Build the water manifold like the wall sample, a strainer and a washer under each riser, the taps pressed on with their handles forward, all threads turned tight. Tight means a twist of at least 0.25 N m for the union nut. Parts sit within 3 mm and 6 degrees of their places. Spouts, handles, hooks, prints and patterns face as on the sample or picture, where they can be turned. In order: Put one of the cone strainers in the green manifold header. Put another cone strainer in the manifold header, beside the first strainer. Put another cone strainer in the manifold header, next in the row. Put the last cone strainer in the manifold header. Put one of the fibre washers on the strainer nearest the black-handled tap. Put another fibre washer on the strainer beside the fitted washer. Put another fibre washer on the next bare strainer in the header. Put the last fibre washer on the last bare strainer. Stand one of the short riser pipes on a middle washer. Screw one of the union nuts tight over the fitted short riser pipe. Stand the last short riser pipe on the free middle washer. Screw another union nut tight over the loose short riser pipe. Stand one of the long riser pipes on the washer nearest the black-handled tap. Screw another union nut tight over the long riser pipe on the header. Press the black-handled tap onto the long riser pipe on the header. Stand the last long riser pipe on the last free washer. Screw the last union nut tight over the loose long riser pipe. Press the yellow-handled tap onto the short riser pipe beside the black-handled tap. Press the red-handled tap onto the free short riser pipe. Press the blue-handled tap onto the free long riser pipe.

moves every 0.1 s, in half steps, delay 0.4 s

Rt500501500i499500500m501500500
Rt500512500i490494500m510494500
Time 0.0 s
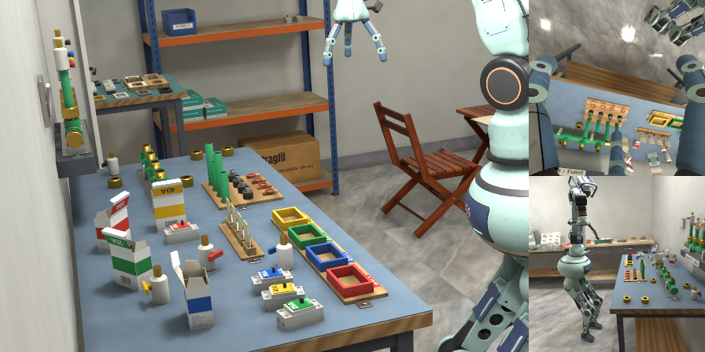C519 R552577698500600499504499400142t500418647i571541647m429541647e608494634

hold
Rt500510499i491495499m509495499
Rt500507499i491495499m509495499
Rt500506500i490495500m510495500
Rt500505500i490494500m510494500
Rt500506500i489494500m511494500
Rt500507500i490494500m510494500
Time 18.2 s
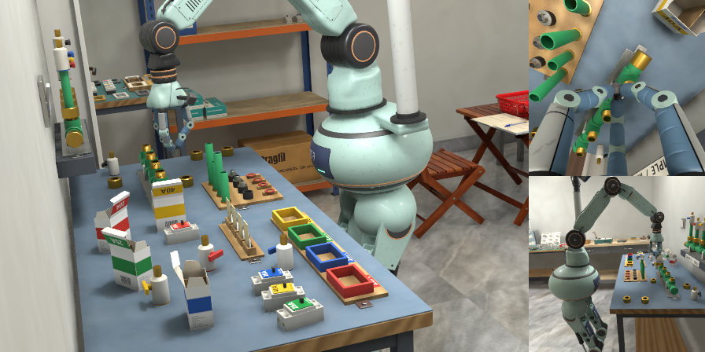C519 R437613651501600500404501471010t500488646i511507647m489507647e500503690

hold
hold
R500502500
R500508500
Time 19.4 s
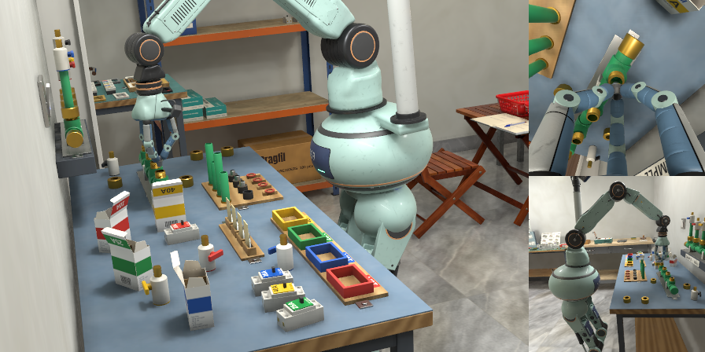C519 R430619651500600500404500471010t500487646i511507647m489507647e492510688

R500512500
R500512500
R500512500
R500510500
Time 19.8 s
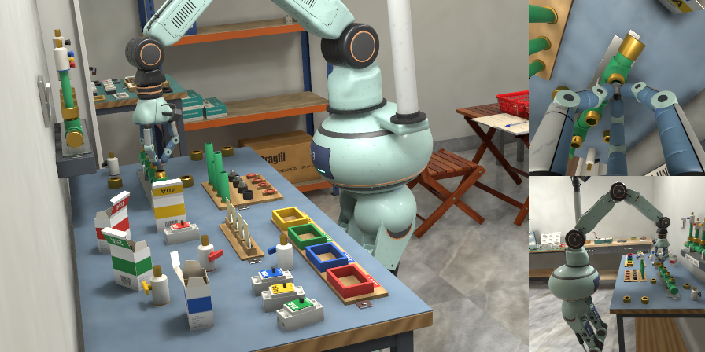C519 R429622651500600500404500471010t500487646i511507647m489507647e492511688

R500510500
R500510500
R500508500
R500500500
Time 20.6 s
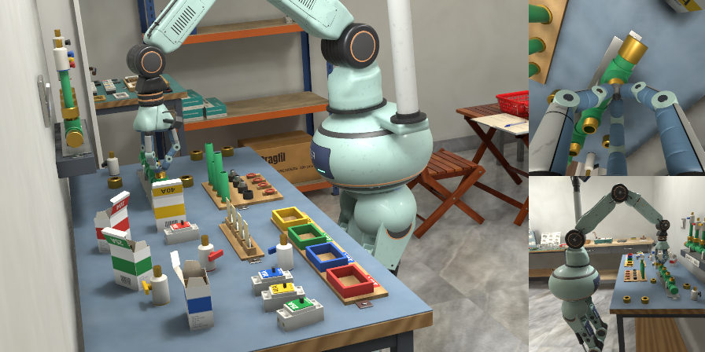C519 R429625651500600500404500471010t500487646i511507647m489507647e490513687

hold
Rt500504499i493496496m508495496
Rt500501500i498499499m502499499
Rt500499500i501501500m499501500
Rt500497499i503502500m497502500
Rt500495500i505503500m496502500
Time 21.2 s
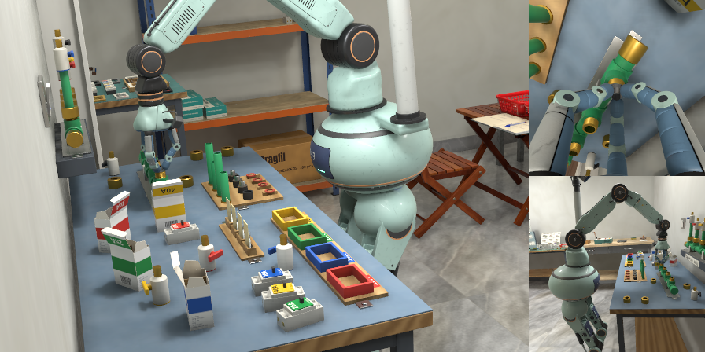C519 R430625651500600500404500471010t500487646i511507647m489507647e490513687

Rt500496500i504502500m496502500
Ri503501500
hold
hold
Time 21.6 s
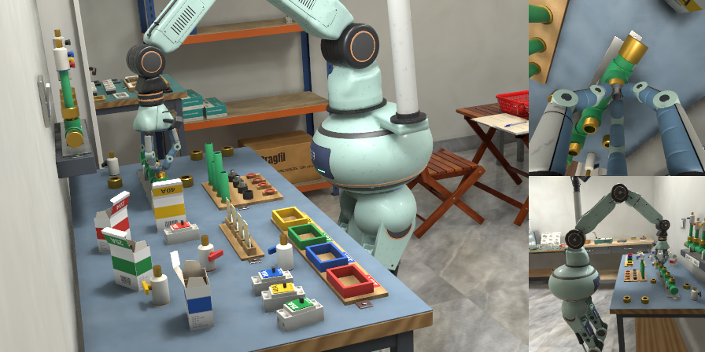C519 R430625651500600500404500471015t500484646i513509647m487508647e490513687

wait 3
R500496500
R500486500
R508476502
R527470506
R551468510
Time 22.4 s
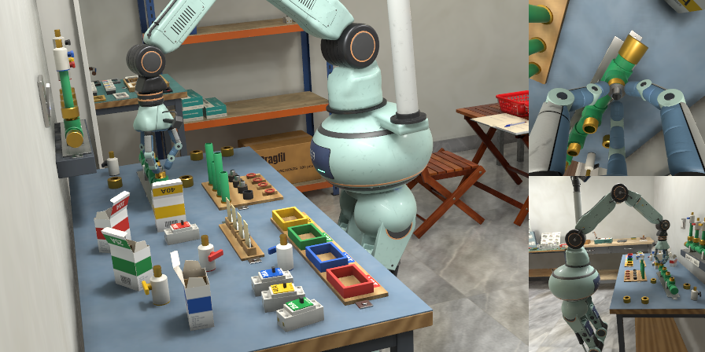C519 R430625651500600500404500471022t500481647i516510647m483510647e490513687

R576470513
R591476517
R597478519
R595482519500502500500
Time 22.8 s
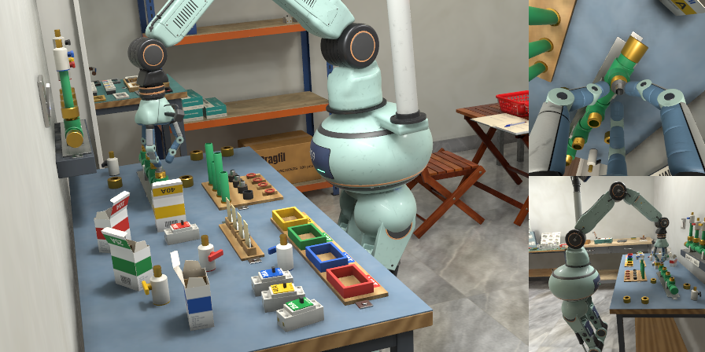C519 R432621652500600500404500471022t500481647i516510647m483510647e493509689

R595490517
R595502517501500498500
R585526516
R569548513
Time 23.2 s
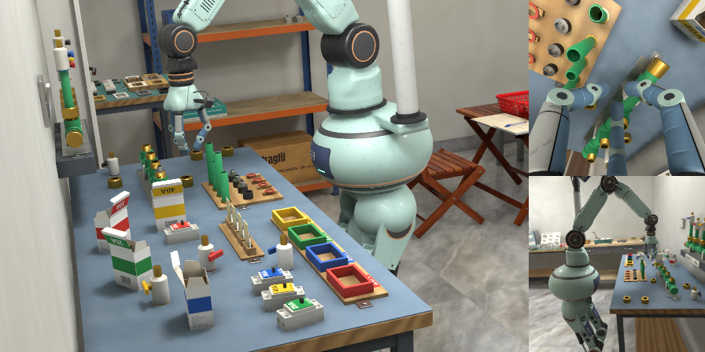C519 R450615655500600499404500471022t500481647i516510647m483510647e506497693

R545562510
R524564505
R510552501
R502532501
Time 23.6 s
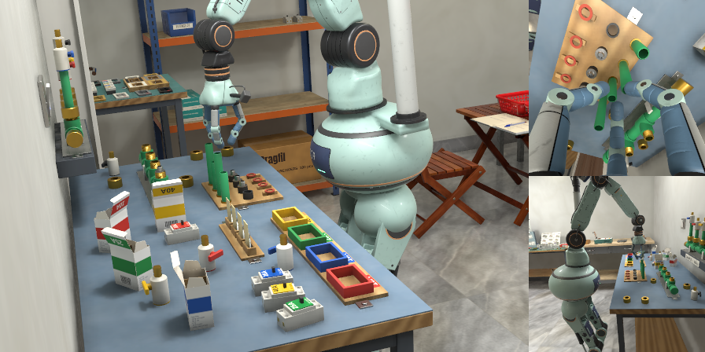C519 R471616659499600500404499471022t500481647i516510647m483510647e517490697

R502516501
hold
hold
R498502499
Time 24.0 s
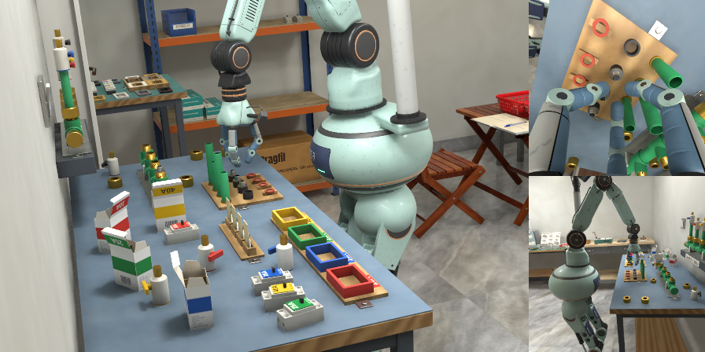C519 R477629660500600500404500471022t500481647i516510647m483510647e513494692

R498514499
R498526499
R498538499
R500542500
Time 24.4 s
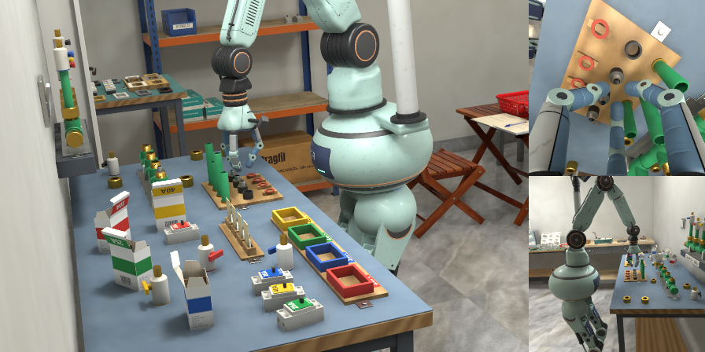C519 R478631660500600500404500471022t500481647i516510647m483510647e511495691

R499534502
R499520502
R500510500
hold
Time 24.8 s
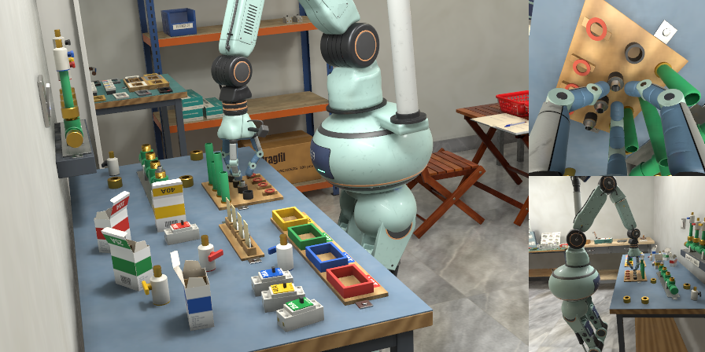C519 R477638660500600500404500471022t500481647i516510647m483510647e508498688

hold
hold
Rt500505500i496497500m505497500
hold
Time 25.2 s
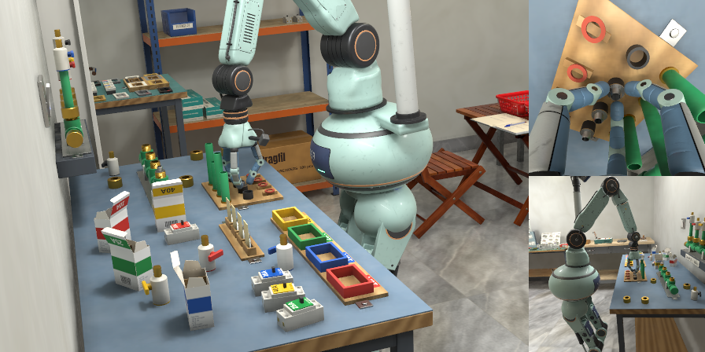C519 R477642661500600500404500471022t500481647i516510647m483510647e505501686

Rt500505500i495497500m505497500
Rt500505500i495497500m505497499
Rt500501500i495497500m506496499
Rt500502499i498499499m503498499
Rt500505497i494496496m507496496
Rt500509495i490494493m511494493
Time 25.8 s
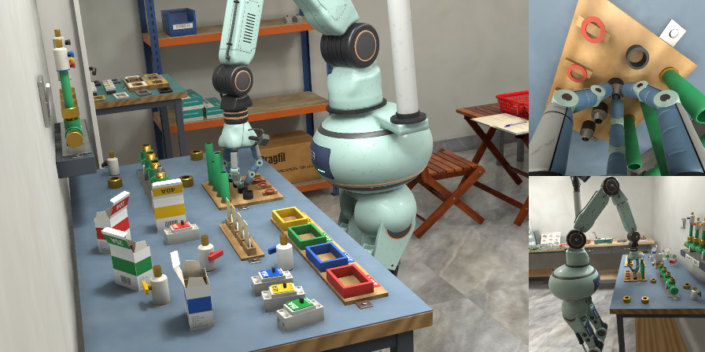C519 R477642660500600500404500471013t500486647i513507647m487508647e505501686

R500498500t500509496
R500488500i490494494
R500472500m511493494
R500456500t500507497i489494494
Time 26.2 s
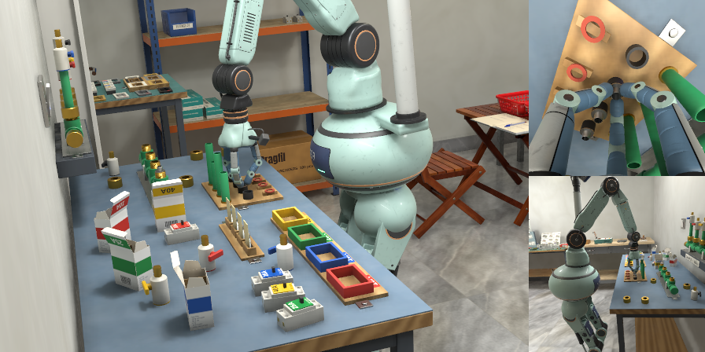C519 R477642660500600500404500471011t500486647i511506647m488507648e505501686

R494438500
R487422502
R477412506
R464412510
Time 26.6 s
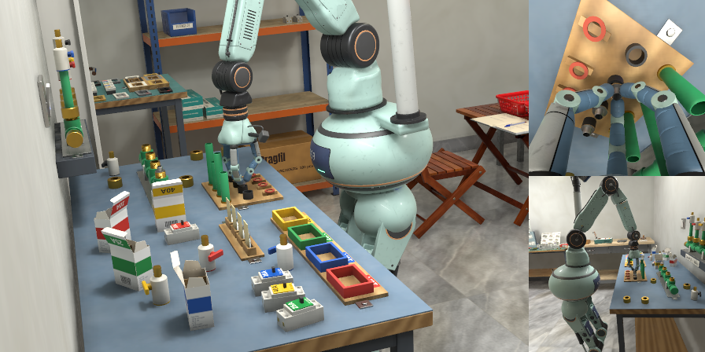C519 R477639661500600500404500471010t500487646i511506647m489507647e507499687

R446424513
R428436516
R415454518
R406474519
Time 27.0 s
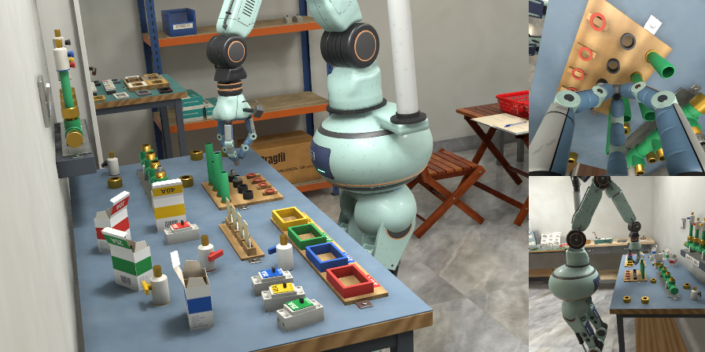C519 R474622661500600499404500471010t500487646i511507647m489507647e515491695

R404490521
R403498523
R403502523
R406506521
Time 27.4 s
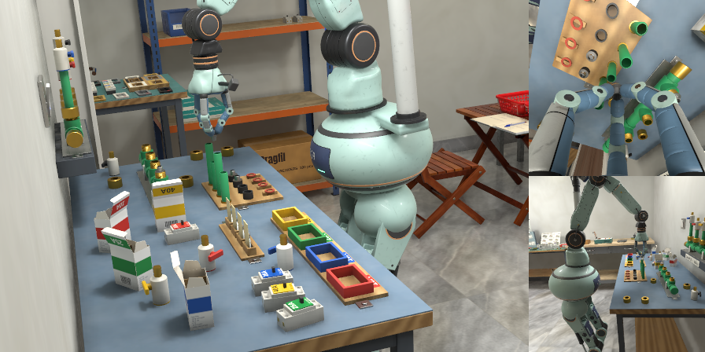C519 R460608664500600499404500471010t500487646i511507647m489507647e515490701

R413518519
R433536515
R457542510
R480538502
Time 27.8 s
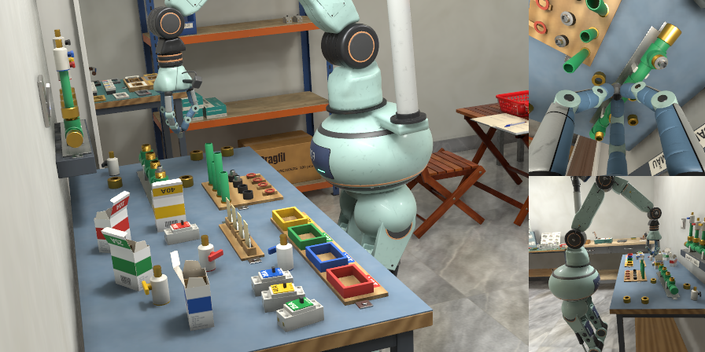C519 R439607669501600499404501471010t500487646i511507647m489507647e504496700

R496524501
R502510501
hold
R500500500
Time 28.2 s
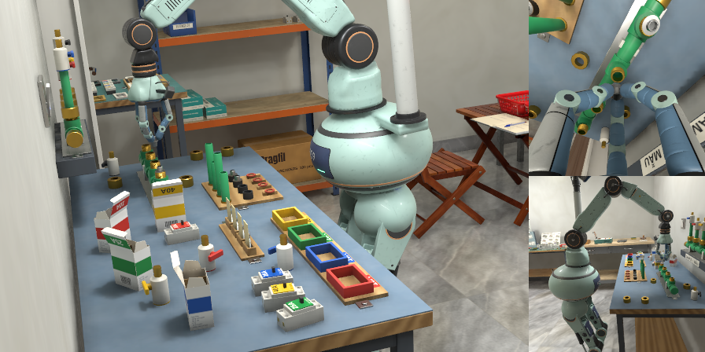C519 R423613672501600499404501471010t500487646i511507647m489507647e492505699

hold
R500502500
R500506500
R502510501m511492493
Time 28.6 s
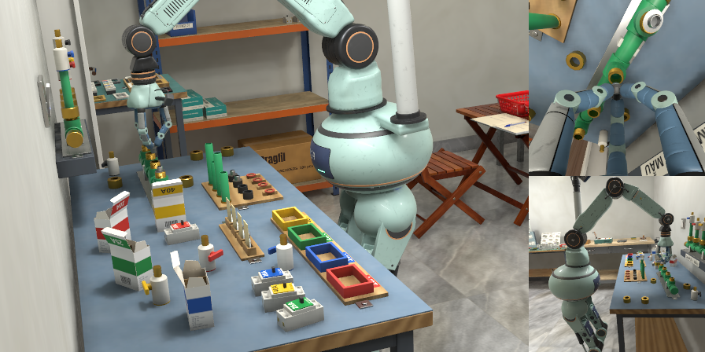C519 R423616673500600499404500471010t500487646i511507647m489507647e491507699

R502510501
R500510500
R500510500
R500510500
R500510500
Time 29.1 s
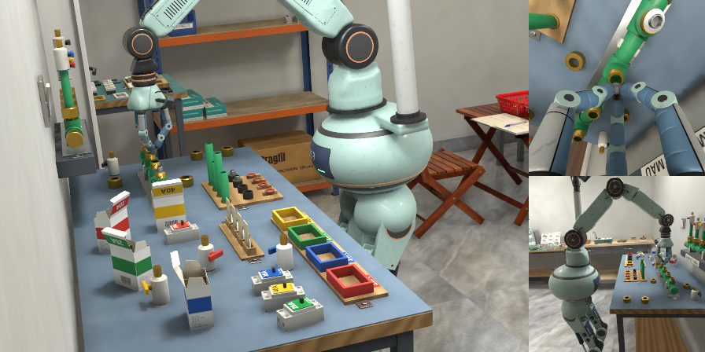C519 R423618673500600499404500471010t500487646i511507647m489507647e490507699

R500510500
R500510500
R500510500
R500510500
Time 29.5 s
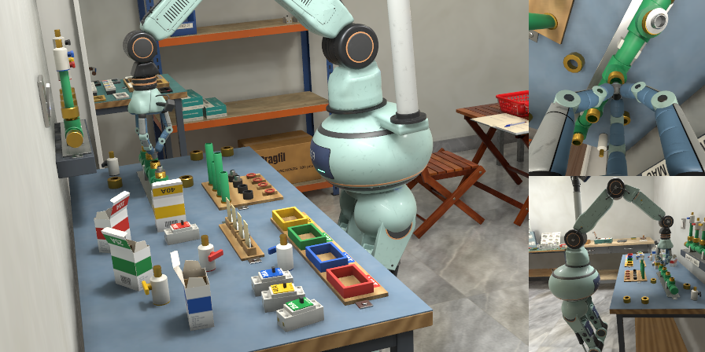C519 R423620673500600499404500471010t500487647i511507647m489507647e490508698

R500510500
R500510500
R500510500
R500510500
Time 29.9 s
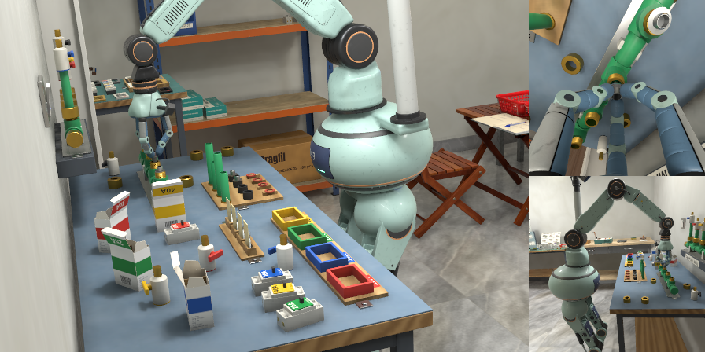C519 R423622673500600499404500471010t500487647i511507647m489507647e489509698

R500510500
R500510500
R500508500
R500500500
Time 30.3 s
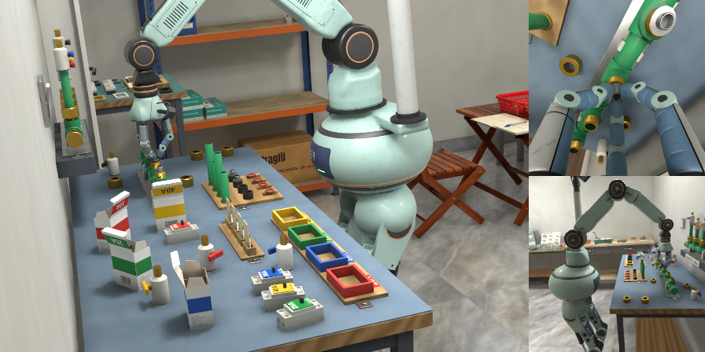C519 R423624673500600499404500471010t500487647i511507647m489507647e488510698

hold
R500500500
hold
hold
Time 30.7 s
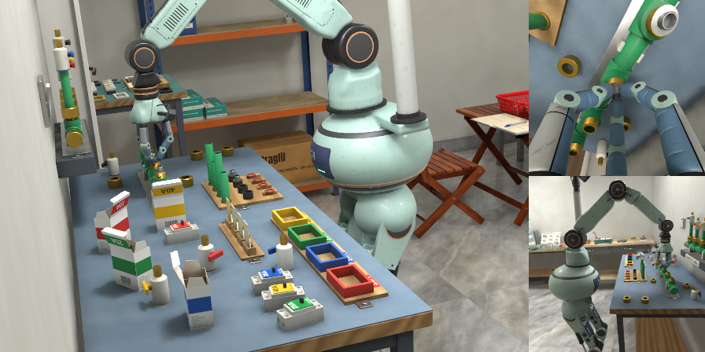C519 R423625673500600499404500471010t500487647i511507647m489507647e487511698

hold
Rt500504499i494497497m506496497
Rt500501500i499500500m501500500
Rt500498500i502501500m498501500
Rt500496500i504502500m496502500
Rt500494499i505503499m494503499
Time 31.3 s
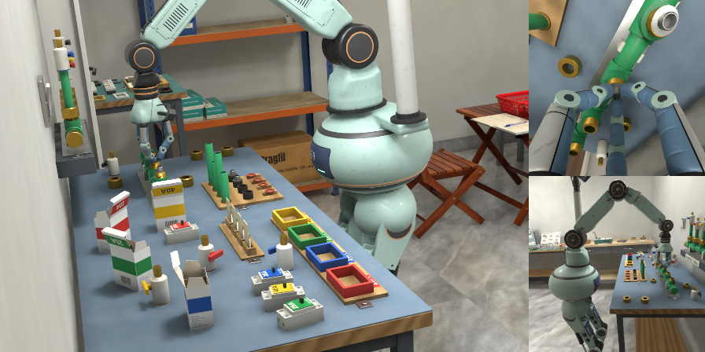C519 R423625673500600499404500471010t500487647i511507647m489507647e487510698

Rt500496500i504502500m496502500
Rt500498500m498501500
hold
hold
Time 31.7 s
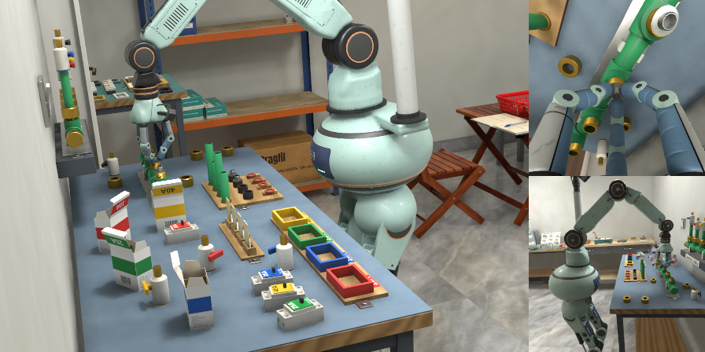C519 R423625673500600499404500471015t500485647i513508647m487508647e487510698

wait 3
R502494501
R504482499
R517476499
R542476500
R567478500
